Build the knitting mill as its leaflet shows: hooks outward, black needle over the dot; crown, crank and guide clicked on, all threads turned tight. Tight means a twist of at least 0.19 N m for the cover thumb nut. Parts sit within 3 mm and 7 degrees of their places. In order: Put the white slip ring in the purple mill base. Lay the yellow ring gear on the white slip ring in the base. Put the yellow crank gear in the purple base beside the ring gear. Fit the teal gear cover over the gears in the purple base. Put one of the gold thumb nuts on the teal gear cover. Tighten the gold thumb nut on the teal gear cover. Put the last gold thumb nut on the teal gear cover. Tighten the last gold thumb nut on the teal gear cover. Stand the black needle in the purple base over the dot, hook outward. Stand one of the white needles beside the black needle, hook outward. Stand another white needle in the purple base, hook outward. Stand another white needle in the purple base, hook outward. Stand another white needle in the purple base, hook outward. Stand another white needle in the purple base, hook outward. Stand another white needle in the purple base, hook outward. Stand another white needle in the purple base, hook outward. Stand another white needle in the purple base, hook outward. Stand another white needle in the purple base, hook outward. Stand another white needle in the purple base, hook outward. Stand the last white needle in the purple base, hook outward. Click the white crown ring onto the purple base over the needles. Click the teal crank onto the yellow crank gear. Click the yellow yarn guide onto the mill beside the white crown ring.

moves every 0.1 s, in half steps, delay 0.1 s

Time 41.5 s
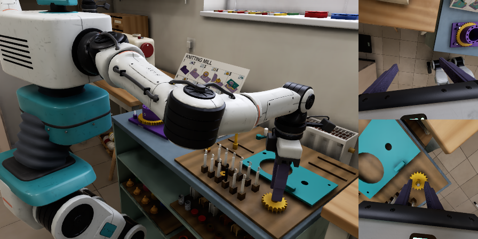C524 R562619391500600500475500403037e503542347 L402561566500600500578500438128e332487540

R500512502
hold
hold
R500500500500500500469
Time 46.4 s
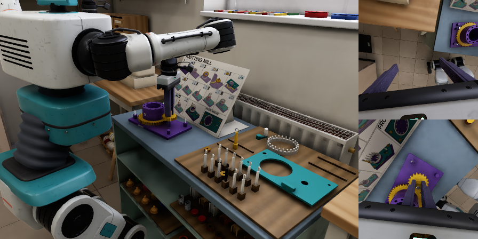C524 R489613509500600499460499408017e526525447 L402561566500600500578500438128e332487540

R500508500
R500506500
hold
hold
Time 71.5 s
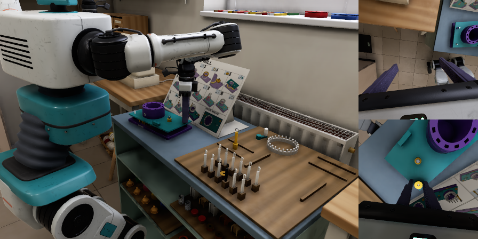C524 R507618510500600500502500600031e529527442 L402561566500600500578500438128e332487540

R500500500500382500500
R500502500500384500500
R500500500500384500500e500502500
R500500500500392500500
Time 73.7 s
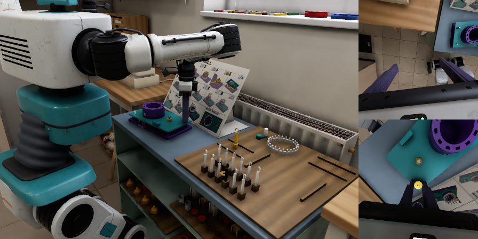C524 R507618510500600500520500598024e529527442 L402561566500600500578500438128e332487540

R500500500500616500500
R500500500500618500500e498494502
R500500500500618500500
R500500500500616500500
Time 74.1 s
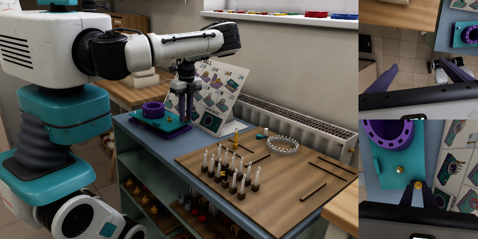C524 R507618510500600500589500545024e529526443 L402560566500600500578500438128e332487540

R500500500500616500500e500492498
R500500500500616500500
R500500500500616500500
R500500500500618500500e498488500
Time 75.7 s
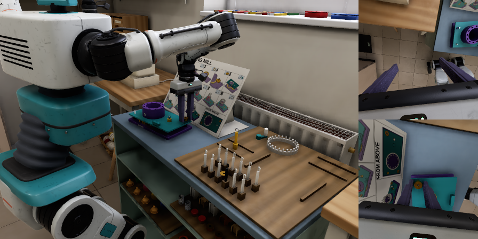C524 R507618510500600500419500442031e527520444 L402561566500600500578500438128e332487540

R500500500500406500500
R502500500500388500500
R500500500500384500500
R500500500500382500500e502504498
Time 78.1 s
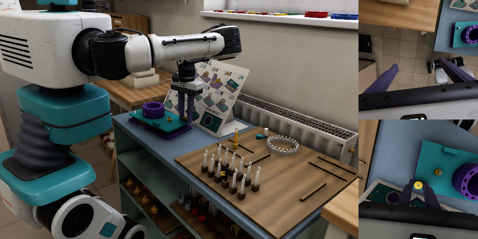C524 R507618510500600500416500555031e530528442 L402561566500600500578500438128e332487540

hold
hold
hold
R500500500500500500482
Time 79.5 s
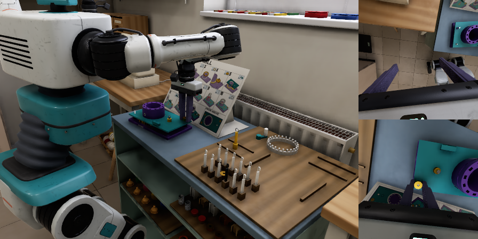C524 R507618510500600500436500577024e529528442 L402561566500600500578500438128e332487540

R500500500500616500500
R500500500500616500500
R500500500500616500500
R500500500500618500500e498494502
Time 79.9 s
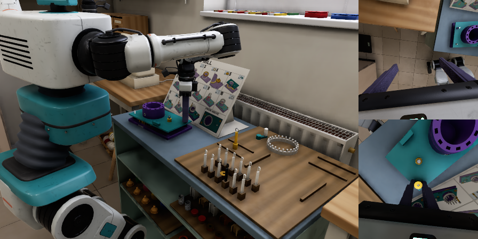C524 R507618510500600500520500598024e529527442 L402561566500600500578500438128e332487540

R500500500500618500500
R500500500500616500500
R500500500500616500500e500490498
R500500500500618500500
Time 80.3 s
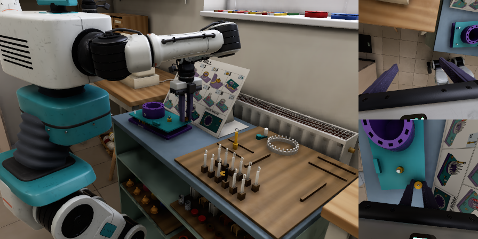C524 R507618510500600500589500546024e529526443 L402560566500600500578500438128e332487540

R500500500500618500500
R500500500502616500500
R500500500502616500500e500490498
R500500500500616500500
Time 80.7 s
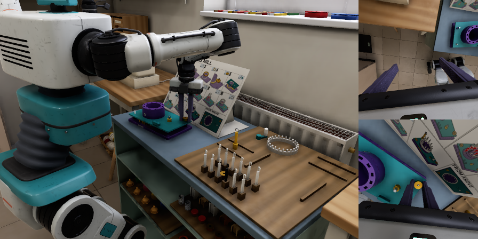C524 R507618510500600500591500459024e529525443 L402561566500600500578500438128e332487540

R500500500500616500500
R500500500500618500500
R500500500500618500500
R500500500500616500500e498488500
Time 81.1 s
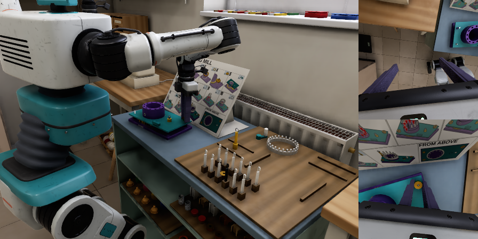C524 R507618510500600500524500403024e528524443 L402561566500600500578500438128e332487540

R500500500500616500500
R500500500500616500500
R500500500500616500500
R500500500500590500510
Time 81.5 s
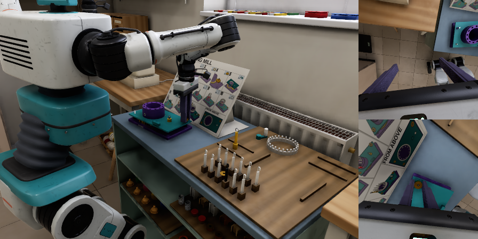C524 R507619510500600500440500420024e528522444 L402561566500600500578500438128e332487540

R500500500500544500507
Re498490500
hold
hold
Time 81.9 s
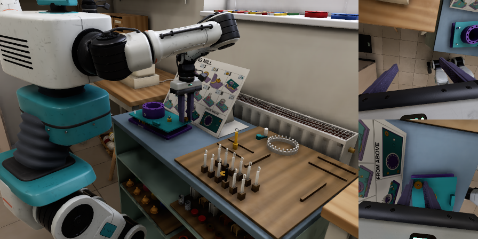C524 R507619510500600500418500442034e527521444 L402560566500600500578500438128e332487540

hold
R500500500500472500500
R500500500500426500500
R500500500500394500500
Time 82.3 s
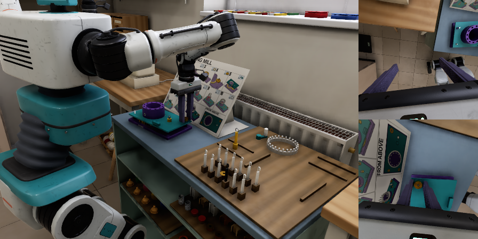C524 R507618510500600500429500429031e527520444 L402561566500600500578500438128e332487540

R500502500500384500500
R500500500500384500500
R500500500500384500500
R500500500500382500500e502504498
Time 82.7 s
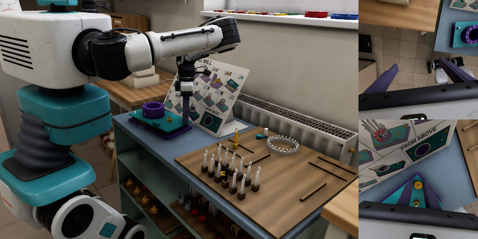C524 R507618510500600500509500400031e528523444 L402561566500600500578500438128e332487540

R500500500500382500500
R500500500500384500500
R500500500500384500500
R500500500500384500500e500502500
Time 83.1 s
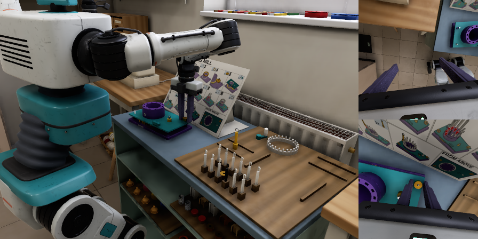C524 R507619510500600500584500446031e529524443 L402561566500600500578500438128e332487540

R500502500500384500500
R500500500500384500500
R500500500500384500500
R500500500500382500500e502504498
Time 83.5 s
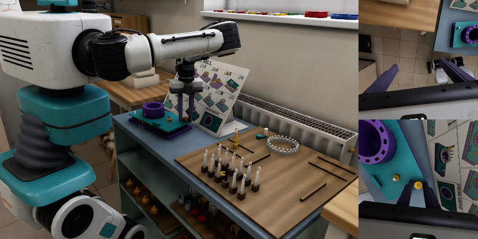C524 R507619510500600500595500531031e529526443 L402561566500600500578500438128e332488540

R500500500500382500500
R500500500500384500500
R500500500498384500500
R500500500498384500500e498498502
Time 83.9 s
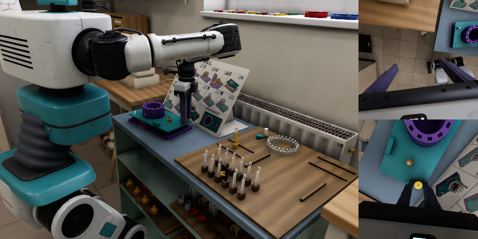C524 R507619510500600500534500594031e529527442 L402561566500600500578500438128e332487540

R500500500500384500500
R500500500500384500500
R500500500500384500500
R500500500500382500500
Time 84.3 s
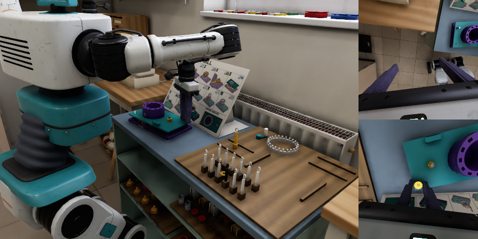C524 R507619510500600500448500586031e529527442 L402560566500600500578500438128e332488540

R500500500500382500500e500498500
R500500500500410500500
R500500500500458500500
hold
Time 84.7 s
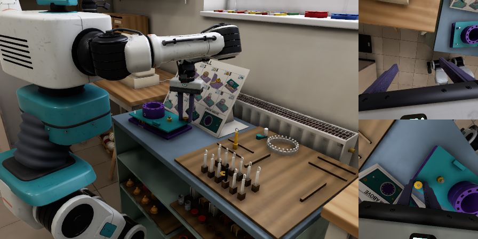C524 R507619510500600500404499528031e529528442 L402560566500600500578500438128e332487540

hold
R500500500500500498482
hold
hold
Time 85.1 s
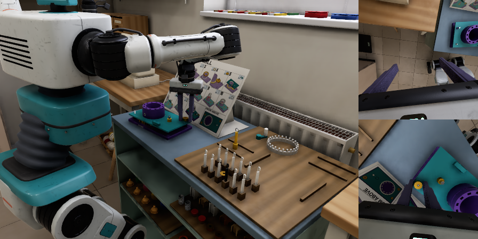C524 R507619510500600500404500527031e529528442 L402561566500600500578500438128e332487540

hold
hold
hold
R500500500500510500500
R500500500500550500500
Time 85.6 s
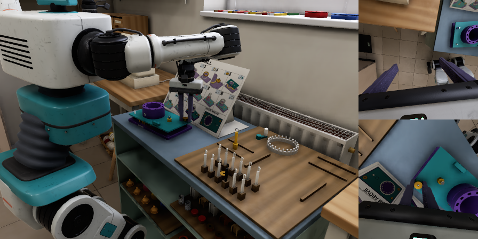C524 R507619510500600500404500527024e529528442 L402561566500600500578500438128e332487540

R500500500500594502500
R500500500500614502500
R500500500500616500500e498494502
R500500500500616500500
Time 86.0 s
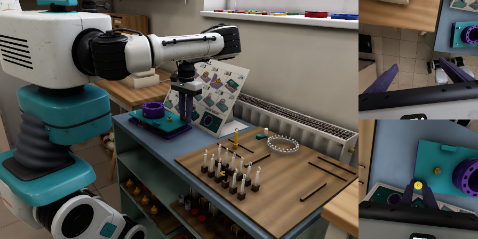C524 R507619510500600500436500577024e529528442 L402561566500600500578500438128e332487540

R502500500500616500500
R502500500500616500500
R502500500500618500500e498492502
R502500500500618500500
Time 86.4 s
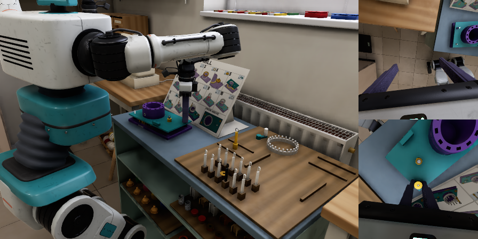C524 R507619510500600500520500598024e529527442 L402561566500600500578500438128e332487540

R502500500500616500500
R502500500500616500500
R502500500500618500500
R500500500500618500500e498490502
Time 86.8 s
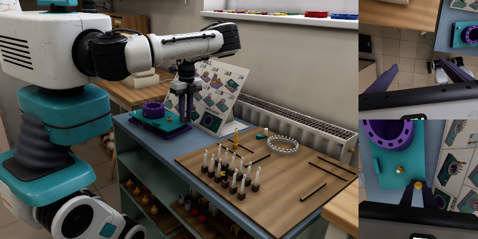C524 R507619510500600500589500546024e529526443 L402561566500600500578500438128e332487540

R500500498500616500500
R500500498500616500500
R500500498500616500500
R500500498500616500500e497490505
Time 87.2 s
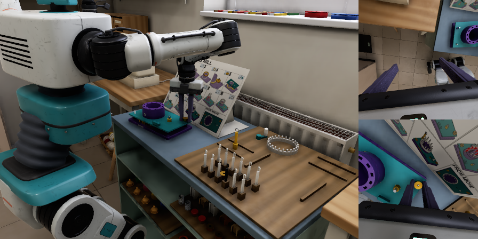C524 R507619510500600500591500459024e529525443 L402561566500600500578500438128e332487540

R500500500500618500500
R500500500500618500500
R500500500500616500500
R500500500500616500500
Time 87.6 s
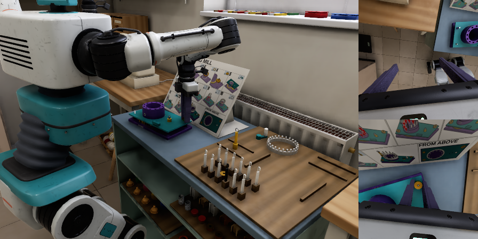C524 R507619510500600500524500403024e528523443 L402561566500600500578500438128e332487540

R500500500500616500500e495488507
R500500500500616500500
R500500500500610500510
R500500500500568500507
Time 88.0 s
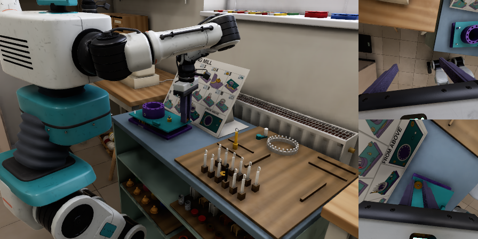C524 R507619510500600500440500420024e528521444 L402561566500600500578500438128e332487540

R500500500500522500500
hold
R500500500500492500500
R500500500500450500500
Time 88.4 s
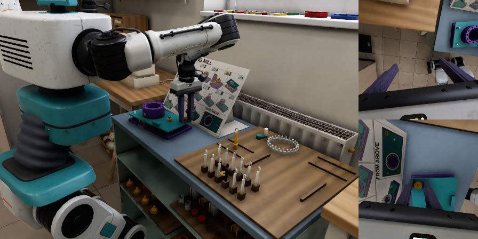C524 R507619510500600500419500442031e528521444 L402561566500600500578500438128e332487540

R500500500500406500500
R500500500500386500500
R500500500500384500500e502504498
R500500500500384500500
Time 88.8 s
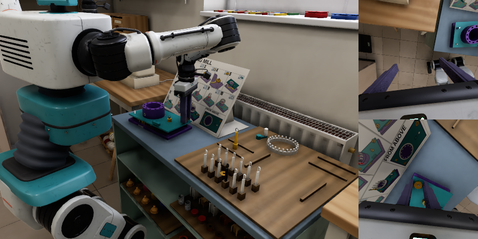C524 R507619510500600500466500406031e528523443 L402561566500600500578500438128e332487540

R500500500500382500500
R500500500500382500500
R500500500500384500500
R500500500500384500500e500500500
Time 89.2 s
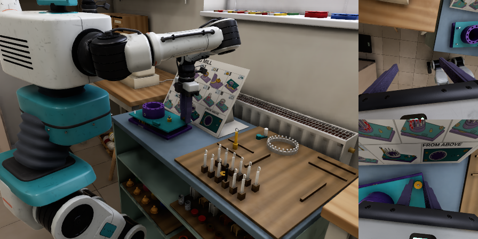C524 R507619510500600500552500415031e529524443 L402561566500600500578500438128e332487540

R500500500500384500500
R500500502500384500500
R500500500500384500500
R500500500500384500500
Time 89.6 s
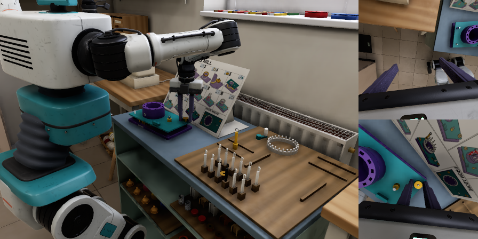C524 R507619510500600500599500487031e529525443 L402561566500600500578500438128e332487540

R500500500500382500500e502504498
R500500500500382500500
R500500500500384500500
R500500500500384500500
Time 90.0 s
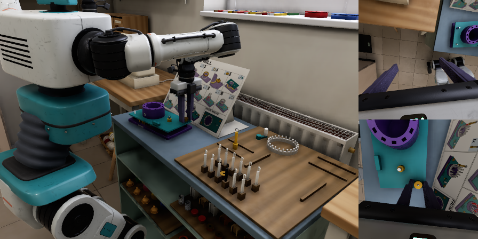C524 R507619510500600500572500570031e529526442 L402560566500600500578500438128e332487540

R500500500500384500500e500500500
R500500500500384500500
R500500500500384500500
R500500500498384500500
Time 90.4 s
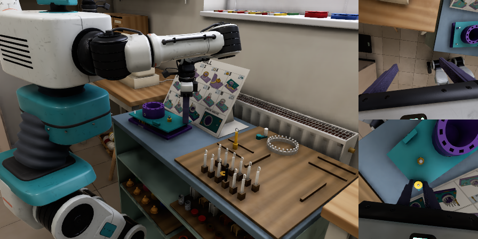C524 R507619510500600500491500600031e529527442 L402561566500600500578500438128e332487540

R500500500498382500500e498498502
R500500500500382500500
R500500500500392500500
R500500500500434500500
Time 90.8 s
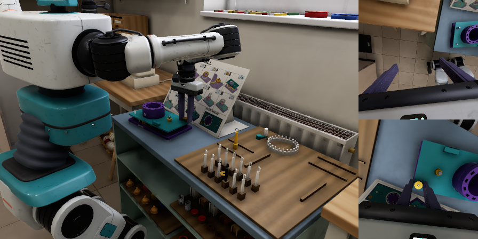C524 R507619510500600500416500554031e529528442 L402561566500600500578500438128e332488540

R500500500500478500500
hold
hold
R500500500500500500483
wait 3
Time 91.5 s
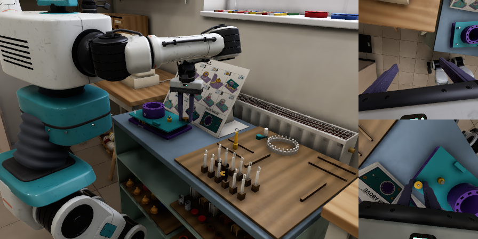C524 R507619510500600500404500527031e529528442 L402561566500600500578500438128e332488540

hold
hold
R500500500500524498500
R500500500500568498500
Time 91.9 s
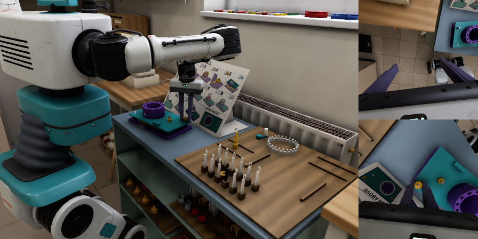C524 R507619510499600500404500527023e529528442 L402561566500600500578500438128e332488540

R500500500500598500500
R500500500500608500500e498492502
R500500500500608500500
R500500500500608500500
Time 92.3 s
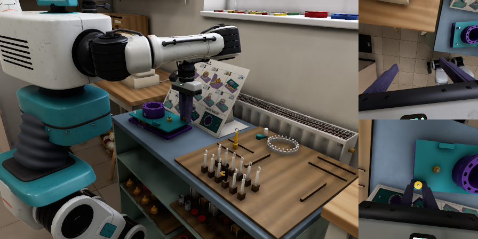C524 R507619510500600500441500580022e529528442 L402560566500600500578500438128e332487540

R500500500500608500500
R500500500500608500500
R500500500500608500500e498492502
R500500500500608500500
